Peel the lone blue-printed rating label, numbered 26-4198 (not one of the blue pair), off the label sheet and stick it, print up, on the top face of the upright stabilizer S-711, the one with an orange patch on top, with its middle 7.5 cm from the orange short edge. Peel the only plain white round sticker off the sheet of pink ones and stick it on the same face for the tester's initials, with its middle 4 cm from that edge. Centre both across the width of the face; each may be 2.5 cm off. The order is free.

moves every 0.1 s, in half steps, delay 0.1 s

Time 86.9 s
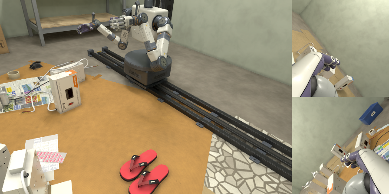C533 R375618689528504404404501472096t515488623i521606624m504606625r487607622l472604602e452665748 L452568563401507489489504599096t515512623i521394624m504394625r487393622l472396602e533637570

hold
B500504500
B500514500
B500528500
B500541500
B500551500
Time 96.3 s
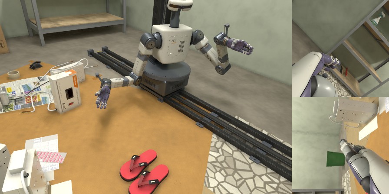C533 R454663501562458434446538425028t556604574i526641600m504653602r483641602l461620589e491693613 L659593550483507402402504517096t515512623i521394624m504394625r487393622l472396602e675662629

R421534489508528477500
R423534488510528476500
R423534488509528474500r500503496
R423534488507528475500
R424534490508528477500
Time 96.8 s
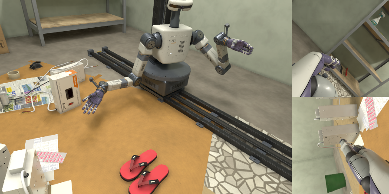C533 R433672497534453419440555442028t556604574i526641600m504653602r482642601l461620588e490693609 L659593550483507402402504517096t515512623i521394624m504394625r487393622l472396602e675662629

R424534490508528477500
R423534488508528477500
R423536488507528475500
R425536487507528475500
R425538487507528475500
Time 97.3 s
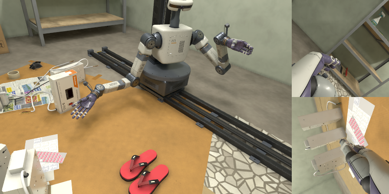C533 R412681494504454411441570461028t556604574i526641600m504653602r483642601l461621588e485691603 L659593550483507402402504517096t515512623i521394624m504394625r487393622l472396602e675662629

R425538487510528476500
R425538487510528476500
R425538487509528474500
R425538487507528475500
R425538487508528477500l499502497
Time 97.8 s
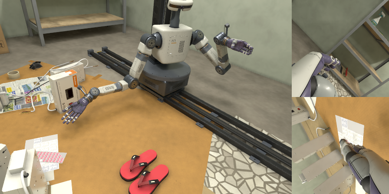C533 R392691491474463411450584480028t556604574i526641600m504653602r483642601l461621588e483688588 L659593550483507402402504517096t515512623i521394624m504394625r487393622l472396602e675662629

R424540485509530474500
R428538487509528474500
R453524489506518484500
R482510495503508493500
hold
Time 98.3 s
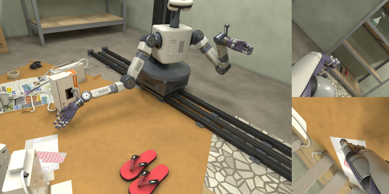C533 R373700488449475418464593494028t556604574i526641600m504653602r483642601l460621588e478677569 L659593550483507402402504517096t515512623i521394624m504394625r487393622l472396602e675662629

R498500501
hold
hold
R489514491501500502500
R477528485502498503500
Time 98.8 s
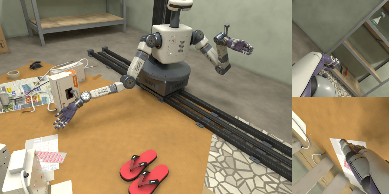C533 R373700488448476418465593495029t556604574i526641600m504653602r483642601l460621588e478677568 L659593550483507402402504517096t515512623i521394624m504394625r487393622l472396602e675662629

R475530486503498505500
R481524491
R488518486500498503500
R488518489501498502500
R486516500503502500500
